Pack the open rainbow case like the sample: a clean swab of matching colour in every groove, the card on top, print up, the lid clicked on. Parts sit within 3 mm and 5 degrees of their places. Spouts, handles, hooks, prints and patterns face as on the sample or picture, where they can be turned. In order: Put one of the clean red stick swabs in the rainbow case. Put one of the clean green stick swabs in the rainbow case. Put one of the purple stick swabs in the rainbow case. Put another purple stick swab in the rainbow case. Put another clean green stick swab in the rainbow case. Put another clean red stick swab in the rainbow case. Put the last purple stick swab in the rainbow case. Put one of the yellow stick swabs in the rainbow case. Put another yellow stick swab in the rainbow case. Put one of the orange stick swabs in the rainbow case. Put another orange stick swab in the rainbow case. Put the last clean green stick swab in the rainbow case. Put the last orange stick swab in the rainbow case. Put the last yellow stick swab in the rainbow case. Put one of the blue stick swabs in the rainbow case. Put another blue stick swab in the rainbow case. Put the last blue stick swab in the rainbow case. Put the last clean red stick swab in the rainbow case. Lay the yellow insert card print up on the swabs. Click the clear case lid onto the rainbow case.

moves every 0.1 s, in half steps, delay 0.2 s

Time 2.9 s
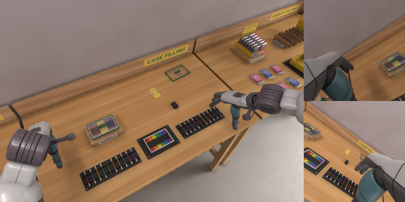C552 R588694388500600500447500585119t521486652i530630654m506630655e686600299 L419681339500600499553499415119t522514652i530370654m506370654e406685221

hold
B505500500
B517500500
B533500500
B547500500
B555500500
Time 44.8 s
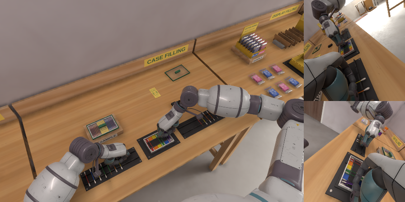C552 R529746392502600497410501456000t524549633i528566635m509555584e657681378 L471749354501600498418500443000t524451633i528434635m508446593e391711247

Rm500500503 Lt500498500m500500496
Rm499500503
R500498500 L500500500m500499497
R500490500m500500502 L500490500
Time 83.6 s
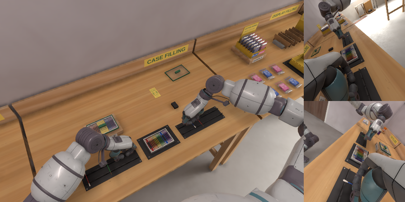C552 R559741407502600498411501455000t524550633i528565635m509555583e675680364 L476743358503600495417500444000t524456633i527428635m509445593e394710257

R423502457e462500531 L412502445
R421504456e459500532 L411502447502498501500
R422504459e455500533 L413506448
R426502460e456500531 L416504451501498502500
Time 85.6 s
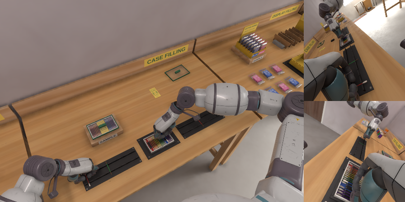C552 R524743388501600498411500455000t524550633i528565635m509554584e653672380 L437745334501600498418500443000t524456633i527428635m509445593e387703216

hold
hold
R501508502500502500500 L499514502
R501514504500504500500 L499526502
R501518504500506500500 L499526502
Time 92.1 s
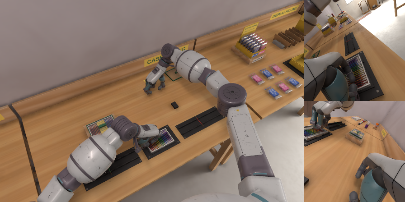C552 R514745465503600491414498449025t524527633i525590636m509554592e593679396 L507746378501600498420500440000t524455633i527428636m509446593e409713284

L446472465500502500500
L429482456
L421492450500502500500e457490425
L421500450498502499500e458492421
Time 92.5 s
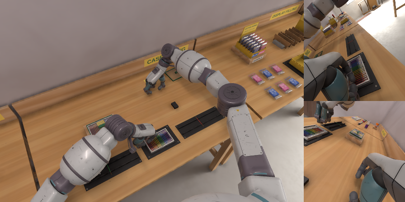C552 R514745465503600491414498449025t524527633i525590636m509554592e593679396 L500740374501600498419500441000t524456633i527428636m509446593e405710279

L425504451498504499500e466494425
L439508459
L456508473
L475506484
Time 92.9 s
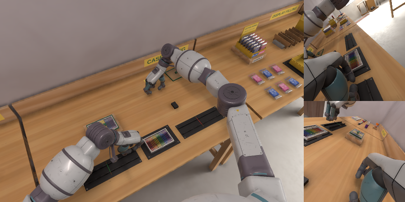C552 R514745464503600491414498449025t524527633i525590636m509554592e593679396 L484739364501600498418500442000t524456633i527428636m509446593e396709263

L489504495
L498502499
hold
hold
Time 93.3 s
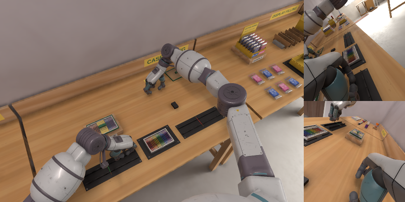C552 R514745465503600491414498449025t524527633i525590636m509554592e593679396 L478740359501600498418500443000t524456633i527428636m509446593e394709256

R495498494 L498498487t500503500i499497500
R490496491 L494496469t500506500i499493500
R484492483 L490492447t500510501i498491500
R478490477 L487488430t500511501i498490500
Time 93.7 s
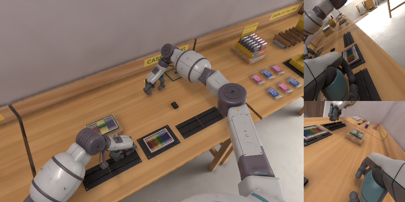C552 R514745464503599491414498449025t524527633i525590636m509554592e593679396 L478740358501600498418500443001t524458633i527426636m509446593e394709256

R473490471 L485486414t500510500i499491500e475480420
R472490469 L485486410500500500500i499494499
R473490471 L484486412
R474490474 L486488421
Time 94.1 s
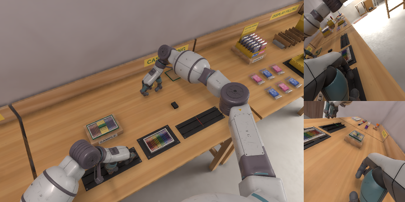C552 R509743459504600491414498449025t524527633i525590636m509554592e595678396 L475738343501600498418500443020t524470634i525414636m509446593e390707243

R479494479e502488501 L488492440
R486496485 L493496460
L497498480
R498500499
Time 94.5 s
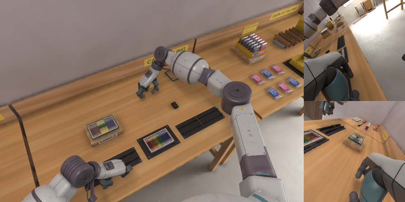C552 R504741454504600491414498449025t524527633i525590636m509554592e597676396 L472735328501600499418500443022t524472634i525412635m509446593e387704226

hold
hold
hold
B507495500
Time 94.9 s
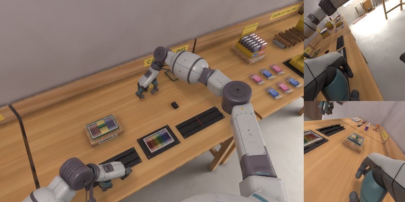C552 R503741454503600491414498449025t524527633i525590636m509554592e597675396 L472735326501600498418500443022t524472634i525412635m509446593e386703224

B518487500
B530479500
B538473500
B541470500
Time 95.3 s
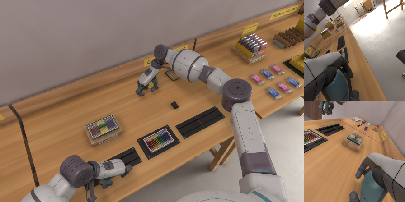C552 R503740458503600492414498449025t524527633i525590636m509554592e597675400 L472734331501600499418500443022t524472634i525412635m509446593e387703228

B539472500
B532477500
B521485500
hold
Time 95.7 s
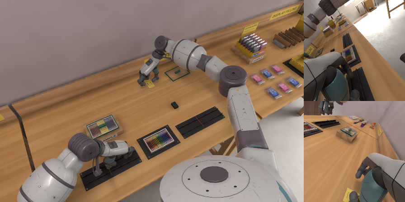C552 R505742480503599490414498449025t524527633i525590636m509554592e598675419 L474735353501600498418500443022t524472634i525412635m509446593e388703247

hold
hold
hold
hold
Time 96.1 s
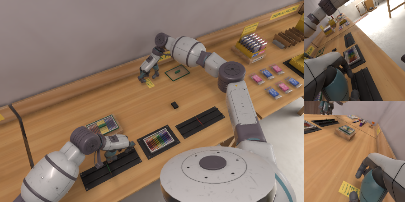C552 R505741483503599490414498449025t524527633i525590636m509554592e598675426 L474735356501600498418500443022t524472634i525412635m509446593e388703254

hold
hold
hold
hold
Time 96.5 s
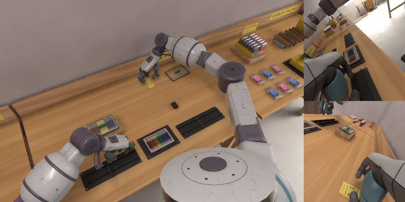C552 R505742484503599491414498449025t524527633i525590636m509554592e599675426 L474735356501600498418500443022t524472634i525412635m509446593e388703254

hold
R499504502
R503516503
R505530506
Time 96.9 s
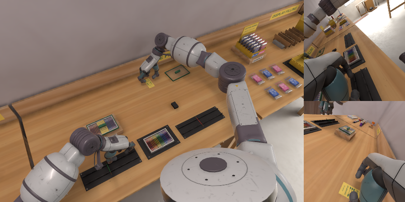C552 R505741483503600491414498449025t524527633i525590636m509554592e598675426 L474735356501600498418500443022t524472634i525412635m509446593e388703254

R505538506
R503536505
R503530503
R502518501
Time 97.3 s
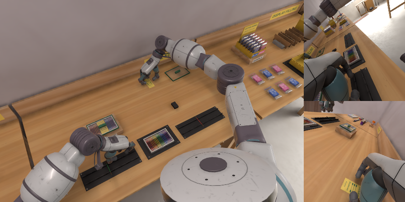C552 R506747484503599491414498449025t524527633i525590636m509554592e598678426 L474735356501600498418500443022t524472634i525412635m509446593e388703254

R501508498
hold
R500506500t500502500i500498500
Rt500505500i500495500
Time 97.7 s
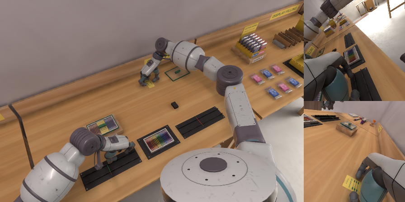C552 R506750485503600491414498449025t524527633i525590635m509554592e597681426 L474735356501600498418500443022t524472634i525412635m509446593e388703254

hold
Ri500495500
Ri500495500
Rt500502500i500495500
Rt500498500i500499500
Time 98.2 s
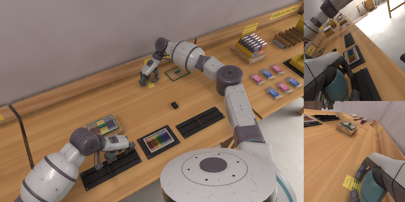C552 R506750485503600491414498449018t524531633i525585635m509554592e597681426 L474735356501600498418500443022t524472634i525412635m509446593e388703254

Rt500499500m500500498
Rm500500497
Rt500501500i500499500m500500497
R502504501m500500498
R502502501
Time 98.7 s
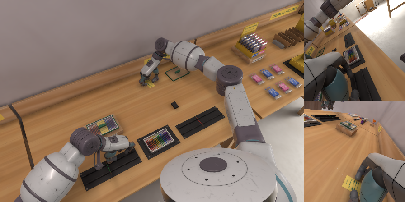C552 R506750485503600491414498449018t524530633i526583635m509554590e597681426 L474735356501600498418500443022t524472634i525412635m509446593e388703254

R502500501
R502496501
R500494500
R500486500t500501500i500498500m500500499e500486500
R501478496
R503468484
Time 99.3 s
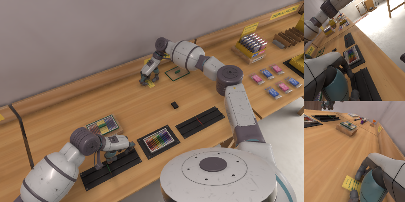C552 R506749485503600491414498449018t524531633i526583635m509554589e597680426 L474735356501600498418500443022t524472634i525412635m509446593e388703254

R503464468
R506466445
R510474424e576470491
R512484408e583472487
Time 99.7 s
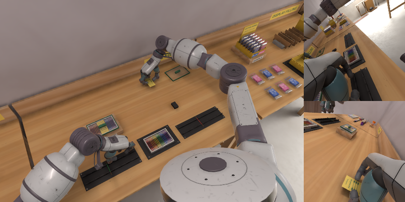C552 R506744481504600491414498449017t524531633i525583636m509554588e602676426 L474735356501600498418500443022t524472634i525412635m509446593e388703254

R515492400e581484486
R514498396e575490485
R514500396498502501500e572492483
R511496397e559488484
